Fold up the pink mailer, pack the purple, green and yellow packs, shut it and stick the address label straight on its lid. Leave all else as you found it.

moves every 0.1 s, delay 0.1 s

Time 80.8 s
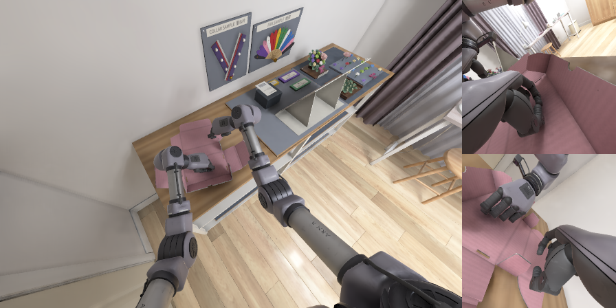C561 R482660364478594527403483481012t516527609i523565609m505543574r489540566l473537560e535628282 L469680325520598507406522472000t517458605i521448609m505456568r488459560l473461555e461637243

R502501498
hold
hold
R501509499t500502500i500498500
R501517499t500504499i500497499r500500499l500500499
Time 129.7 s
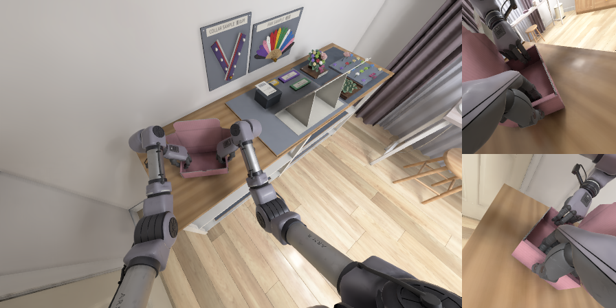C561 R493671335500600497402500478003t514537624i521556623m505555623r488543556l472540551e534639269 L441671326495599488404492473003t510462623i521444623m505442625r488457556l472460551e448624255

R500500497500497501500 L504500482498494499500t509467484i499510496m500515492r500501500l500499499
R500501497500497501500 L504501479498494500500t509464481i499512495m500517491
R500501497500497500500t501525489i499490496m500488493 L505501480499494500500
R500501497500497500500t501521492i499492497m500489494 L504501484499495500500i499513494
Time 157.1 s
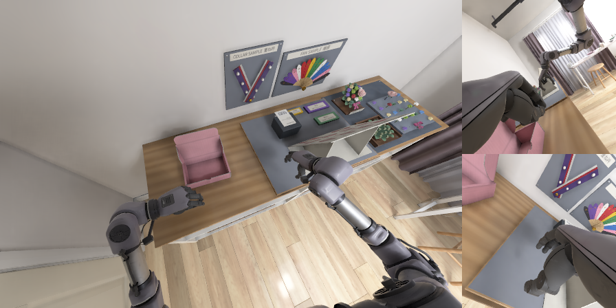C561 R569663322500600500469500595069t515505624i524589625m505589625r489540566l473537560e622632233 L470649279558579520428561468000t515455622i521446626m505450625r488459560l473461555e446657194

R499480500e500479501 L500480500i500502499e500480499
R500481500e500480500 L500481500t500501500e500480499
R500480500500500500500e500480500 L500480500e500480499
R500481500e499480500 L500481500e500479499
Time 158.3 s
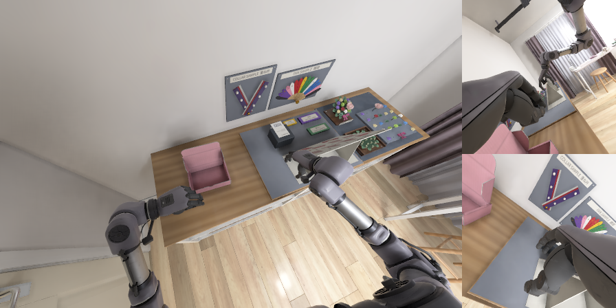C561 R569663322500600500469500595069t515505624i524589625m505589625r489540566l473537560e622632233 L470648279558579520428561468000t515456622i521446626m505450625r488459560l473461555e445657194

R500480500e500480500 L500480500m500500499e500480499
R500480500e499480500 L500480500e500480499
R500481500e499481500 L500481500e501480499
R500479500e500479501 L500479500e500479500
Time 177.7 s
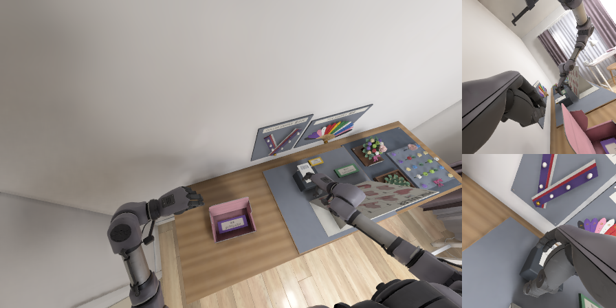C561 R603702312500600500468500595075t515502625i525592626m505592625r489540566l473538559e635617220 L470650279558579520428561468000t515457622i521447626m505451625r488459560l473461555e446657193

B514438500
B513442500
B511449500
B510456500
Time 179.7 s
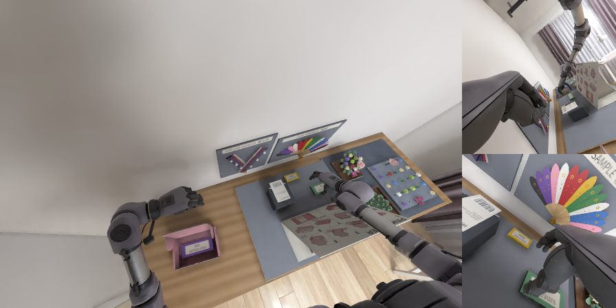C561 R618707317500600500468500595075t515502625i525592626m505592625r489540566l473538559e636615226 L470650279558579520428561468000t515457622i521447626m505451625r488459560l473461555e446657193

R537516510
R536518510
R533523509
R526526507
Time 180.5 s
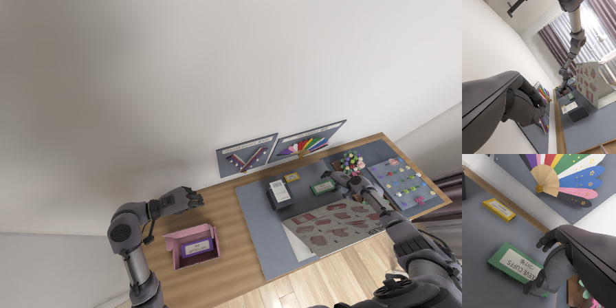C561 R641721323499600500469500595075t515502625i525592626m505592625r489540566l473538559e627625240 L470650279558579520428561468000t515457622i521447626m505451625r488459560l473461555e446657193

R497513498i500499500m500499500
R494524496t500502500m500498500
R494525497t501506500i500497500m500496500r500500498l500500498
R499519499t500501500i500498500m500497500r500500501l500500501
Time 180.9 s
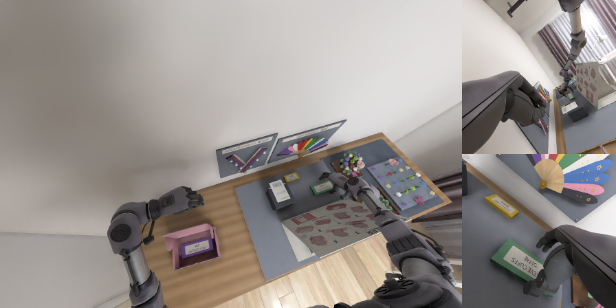C561 R640726322500600500469500595074t515502625i525591626m505591625r489540566l473538559e624629241 L470650279558579520428561468000t515457622i521447626m505451625r488459560l473461555e446657193

R500510500t500501500i500499500r500500501l500500501
Rt500505500i500497500m500497500r500501500l500500499 Li500502500
Rt500500499i500499500m500501501r500501500l500500499
Rt500502500i500499500m500498500
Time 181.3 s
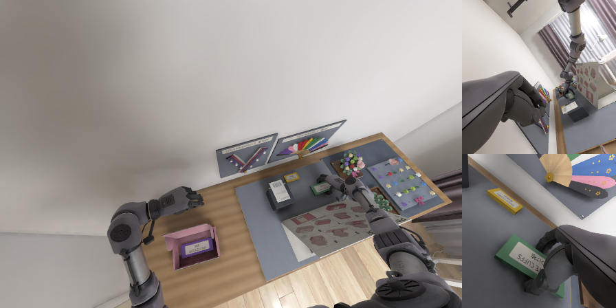C561 R640731322500600500469500595068t515505625i524589626m505588625r489540566l473538560e620632245 L470650279558579520428561468000t515457622i521447626m505451625r488459560l473461555e446657193

R500502499t500506500i500496500m500494500r500500499l500500499
Rt500512500i500493500m500492500r500500497l500500497
Rm500492500
R500500498t501511500i500495500m500492500r500500497 Li500503499
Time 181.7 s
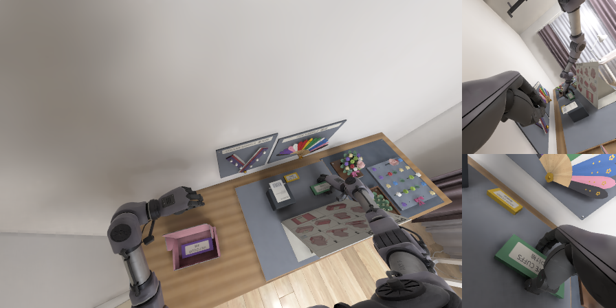C561 R640731323500600500468500595062t515509625i524585626m505586625r489541564l473538557e620632245 L470650279558579520428561468000t515457622i521447626m505451625r488459560l473461555e446657193

R500494498t501511499i500494500m500492499r500500497l500500498
R501484499500501500500i499493499m500492499l500500498
R501469498t500510499r500500497l500500498
R497460495t500511499l500501498
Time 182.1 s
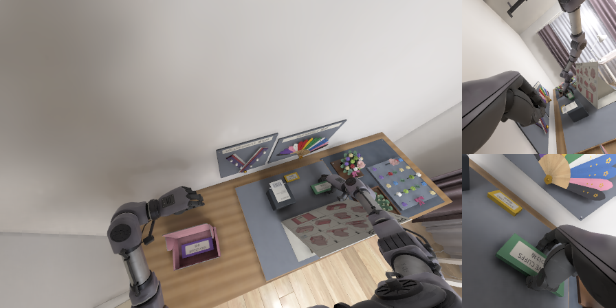C561 R640729322500600500469500595053t515513625i524582626m505582625r489541561l473538555e623630242 L470650279558579520428561468000t515457622i521447626m505451625r488459560l473461555e446657193

R485461492r500501497l500501498
R470468490500499500500
R460478490
R455482490t501512499r500501498l500501499
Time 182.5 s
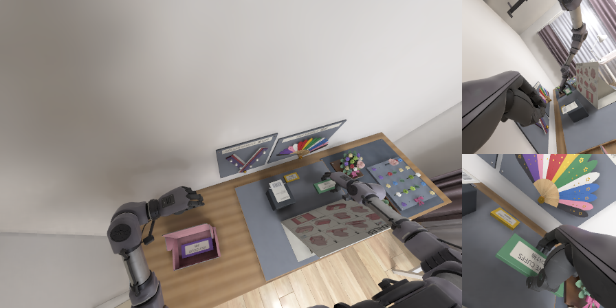C561 R634712319501600500469501595053t514513625i524581625m505581625r488542558l473538552e635616231 L470650279558579520428561468000t515457622i521447626m505451625r488459560l473461555e446657193

R454485491
R454486491500499501500 Li500502499
R456486491
R460487492
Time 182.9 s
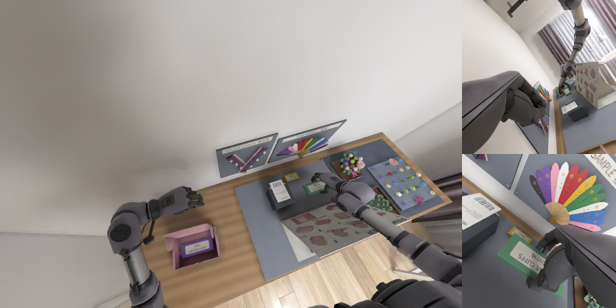C561 R615705315501600500468501595053t515513625i524581625m505581625r488543556l472539551e637615224 L470650279558579520428561468000t515457622i521447626m505451625r488459560l473461555e446657193

R475492495
hold
R500499500
hold
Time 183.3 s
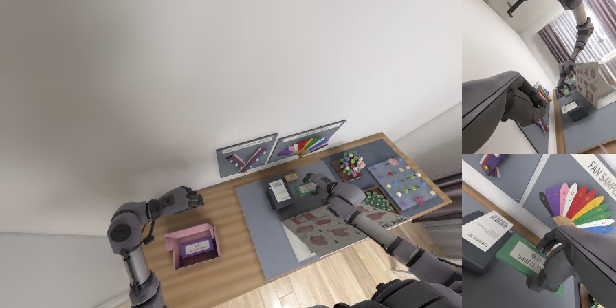C561 R603702312500600500468500595053t515513625i524581625m505581625r488543556l472539551e635617220 L470650279558579520428561468000t515457622i521447626m505451625r488459560l473461555e446657193

B500501500
B499505500
B497512500
B495521500
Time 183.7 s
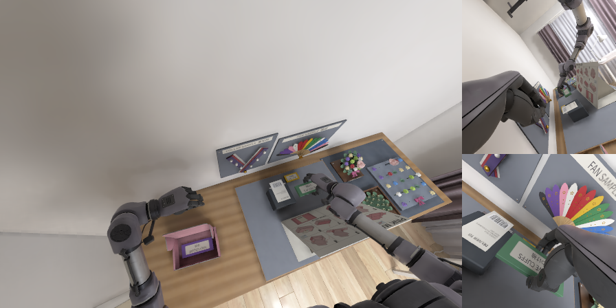C561 R604702312500600500468500595053t514513625i524581625m505581625r488543556l472539551e635617221 L470650279558579520428561468000t515457622i521447626m505451625r488459560l473461555e446657193

B493531500
B491539500
B490546500
B488552499
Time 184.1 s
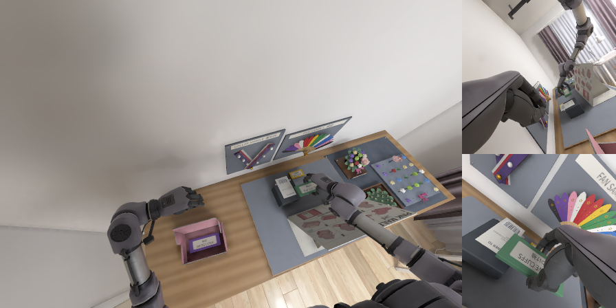C561 R603702312500600500468500595053t515513625i524581625m505581625r488543556l472539551e635617221 L470650279558579520428561468000t515457622i521447626m505451625r488459560l473461555e446657193

B487557499
B486561500
B486565500
B485566500
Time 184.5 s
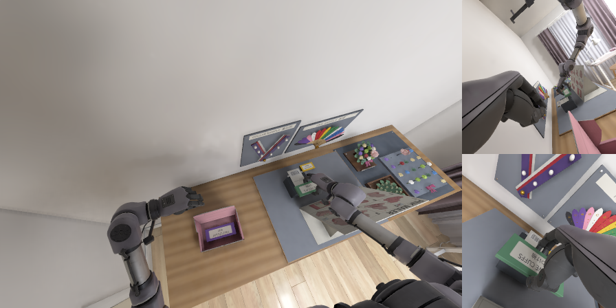C561 R604702312500600500468500595053t514513625i524581625m505581625r488543556l472539551e635617221 L470650279558579520428562468000t515457622i521447626m505451625r488459560l473461555e446657193

B485568499
B484568499
B485566500
B486563500
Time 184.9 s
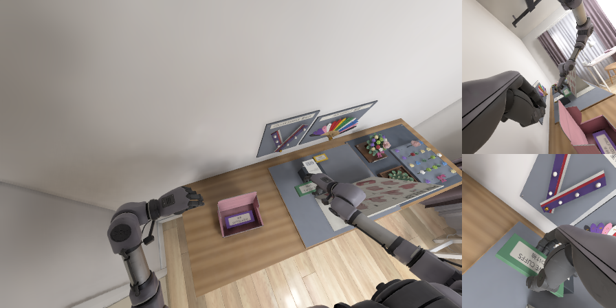C561 R603702312500600500468500595053t515513625i524581625m505581625r488543556l472539551e636617221 L470650279558579520428561468000t515457622i521447626m505451625r488459560l473461555e446657193

Li500503499 B487559500
B488555500
B489549500
B491541499
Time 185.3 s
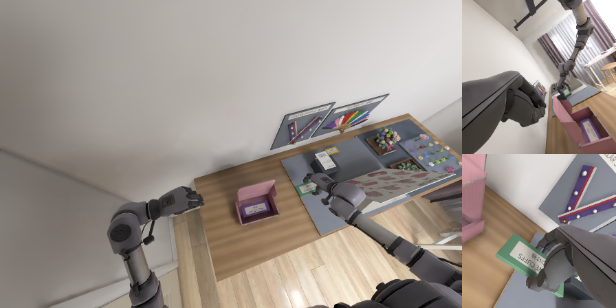C561 R603702312500600500468501595053t515513625i524581625m505581625r488543556l472539551e635617221 L470650279558579520428561468000t515457622i521447626m505451625r488459560l473461555e446657193

B492534499
B494525500
B496517500
B498508500
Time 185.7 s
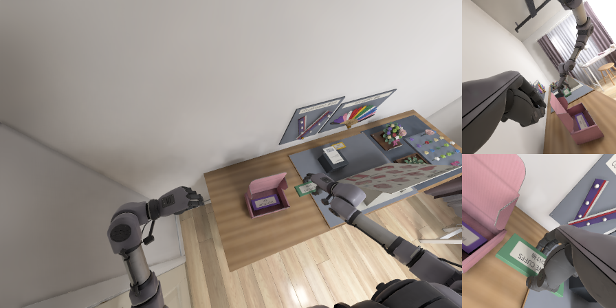C561 R603702312500600500468500595053t515513625i524581625m505581625r488543556l472539551e634617220 L470650279558579520428561468000t515457622i521447626m505451625r488459560l473461555e445657193

hold
hold
hold
hold
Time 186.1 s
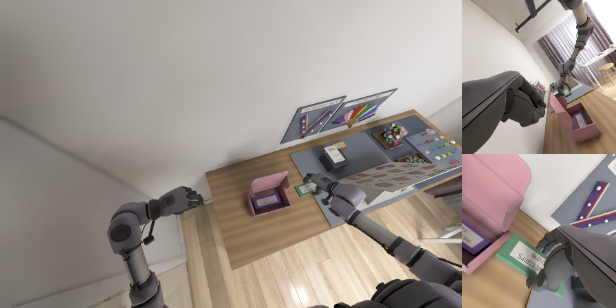C561 R603702312500600500468500595053t515513625i524581625m505581625r488543556l472539551e635617221 L470650279558579520428561468000t515457622i521447626m505451625r488459560l473461555e446657193

R493506484500503500500t502512499i500495500l500501499
R486512469500505500500
R478516465500505500500
R473515472501504500500
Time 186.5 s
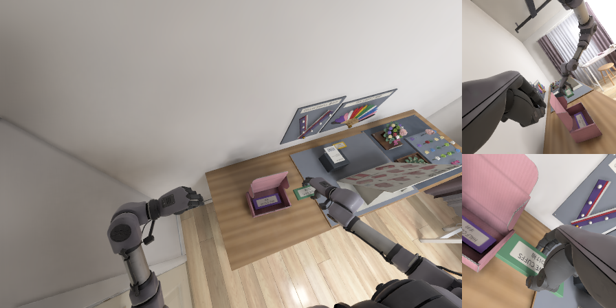C561 R601704306500600499471501596053t515513625i524581625m505581625r488543556l472540551e633619214 L470650279558579520428561468000t515457622i521447626m505451625r488459560l473461555e446657193

R467514478
R463514482
R460510488
R459507492499500501500
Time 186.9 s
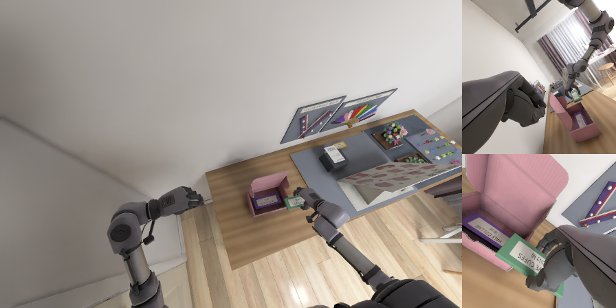C561 R587711295500600501475500597053t515513625i524581625m505581625r488543556l472540550e618633200 L470650279558579520428561468000t515457622i521447626m505451625r488459560l473461555e446657193

R459505497
R457504502
R459504509
R462506515
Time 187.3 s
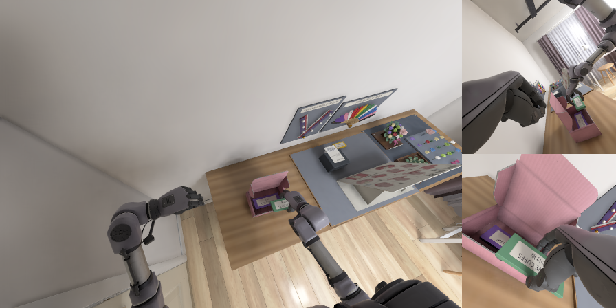C561 R572713293500600500475500597053t515513625i524581625m505581625r488543556l472540550e595646194 L470650279558579520428561468000t515457622i521447626m505451625r488459560l473461555e446657193

R466510518
R470517516
R481528510
R493536504t500512499i500495500
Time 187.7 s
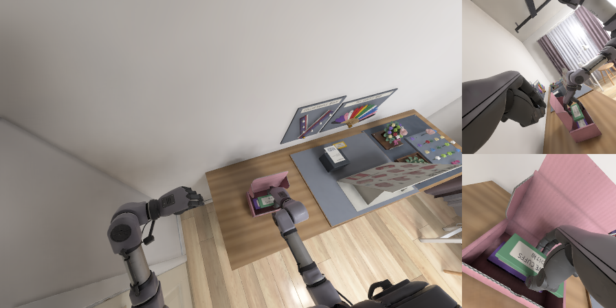C561 R554718300500600500475500597053t516513625i524581625m505581625r488543556l472540550e575653199 L470650279558579520428561468000t515457622i521447626m505451625r488459560l473461555e446657193

R500529500
R501517500t500509499i500496500m500495499
R501507500t500503500i500499500m500498500 Lt500499500
Rt501500500i500501500m500501500
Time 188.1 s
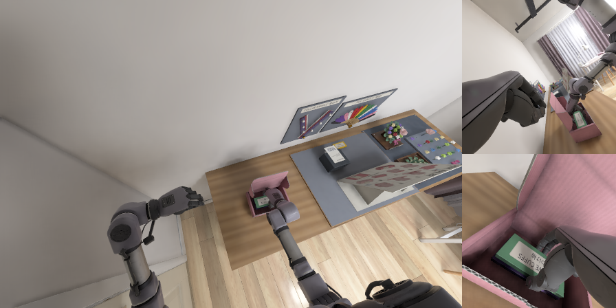C561 R552730301500600500475500597053t515513625i524581626m505581625r488543556l472540550e571655203 L470650279558579520428561468000t515457622i521447626m505451625r488459560l473461555e446657193

Rt501499500
Ri500501500m500501500
Rt500499500i500501500m500501500
Rt500497500i500503500m500503500
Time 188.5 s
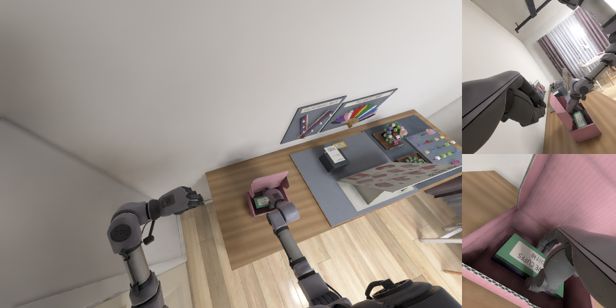C561 R552730301500600500475500597056t516511625i524582626m505582625r488543556l472540550e571655203 L470650279558579520428561468000t515457622i521447626m505451625r488459560l473461555e446657193

Rt500496500i500504500m500504500
Ri500503500m500503500r500500501l500500501
Rr500499505l500499504
R500497499t499500500r500497506l501497505
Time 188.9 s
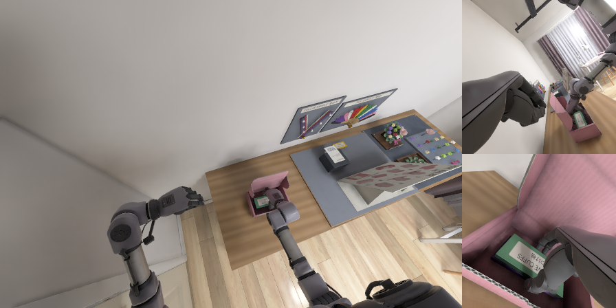C561 R552730301500600500475500597063t516507625i524586626m505586625r488543556l472540550e571655203 L470650279558579520428561468000t515457622i521447626m505451625r488459560l473461555e446657193

R501480499r500497507l501498506
R504463496r500499505l500499505
R515463487r500500504
R526475478l500500502
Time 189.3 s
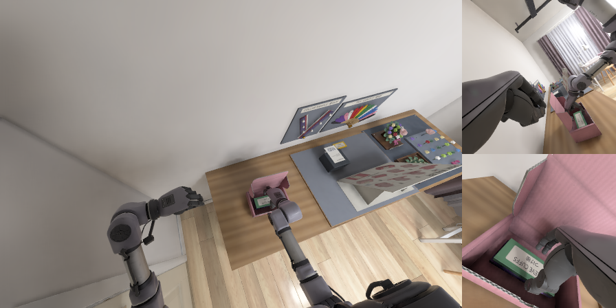C561 R553722300500600500475500597064t515507625i524586626m505586625r489540563l473538557e573654200 L470650279558579520428561468000t515457622i521447626m505451625r488459560l473461555e446657193

R538484479
R545490487
R548493497
R548493504
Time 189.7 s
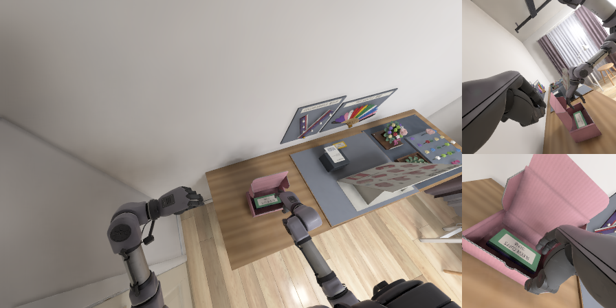C561 R565714293500600500475500597064t515507625i524586626m505586625r489540566l473538559e593646193 L470650279558579520428561468000t515457622i521447626m505451625r488459560l473461555e446657193

R546492512500499500500
R543490518500498500500
R539486524500498499500
R536484529500497499500t500501500i500499500
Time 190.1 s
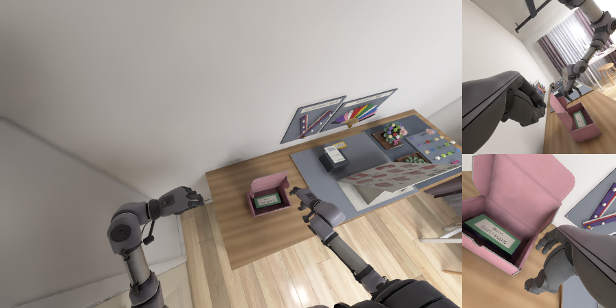C561 R588710297499600500473500596064t515507625i524586626m505586625r489540566l473538559e619633202 L470650279558579520428561468000t515457622i521447626m505451625r488459560l473461555e446657193

R532482533501496500500t500504500i500498500m500498500
R529483532501496500500t500501500i500499500m500499500
R518489520
hold
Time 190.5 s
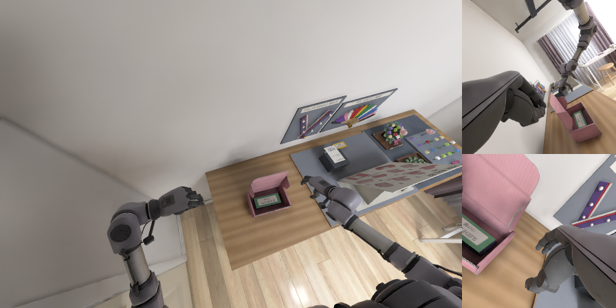C561 R601704309500600500469500595061t515509625i524585626m505585625r489540566l473538559e634618219 L470650279558579520428561468000t515457622i521447626m505451625r488459560l473461555e446657193

Rt500499500
hold
B500499500
Li500502500 B502495500
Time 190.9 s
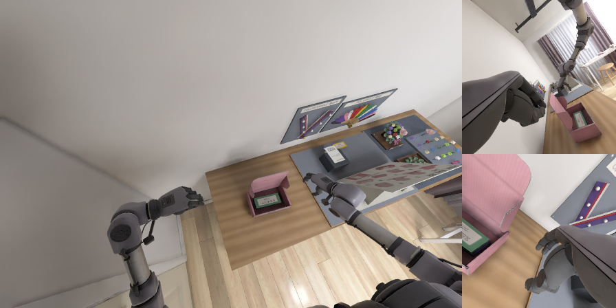C561 R603702312500600500468500595061t515509625i524585626m505585625r489540566l473538559e635617220 L470650279558579520428561468000t515457622i521447626m505451625r488459560l473461555e446657193

B505486500
Lt499500500 B509476500
Li500503499 B512466500
B515458500
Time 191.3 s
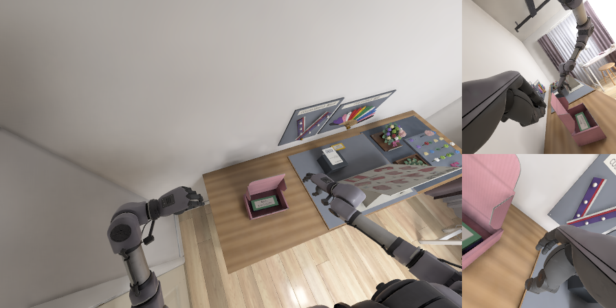C561 R603702312500600500468500595061t515508625i524585626m505585625r489540566l473538559e634617219 L470650279558579520428561468000t515457622i521447626m505451625r488459560l473461555e444657192

B517450500
B520444500
B521440501
B522438501
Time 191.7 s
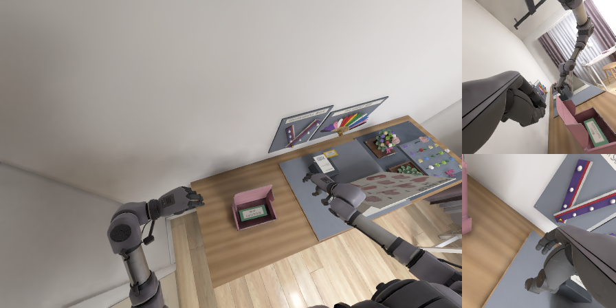C561 R603702312500600500468500595061t515508625i524585626m505585625r489540566l473538559e632617218 L470650279558579520428562468000t515457622i521447626m505451625r488459560l473461555e443657191

B522436500
B522437500
B521440500
B520444500
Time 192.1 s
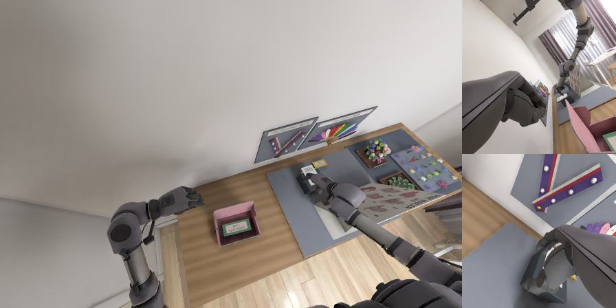C561 R603702312500600500468500595061t515508625i524585626m505585625r489540566l473538559e633617218 L470650279558579520428561468000t515457622i521447626m505451625r488459560l473461555e443657191

B519447500
B517454500
B514462501
B510472501
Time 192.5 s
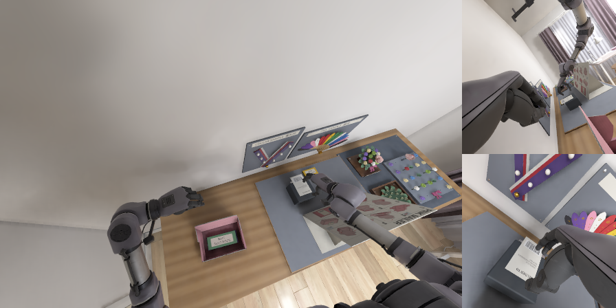C561 R604702312500600500468500595061t515508625i524585626m505585625r489540566l473538559e633617219 L470650279558579520428562468000t515457622i521447626m505451625r488459560l473461555e444657192

B506481500
Li500503499 B503491499
hold
hold
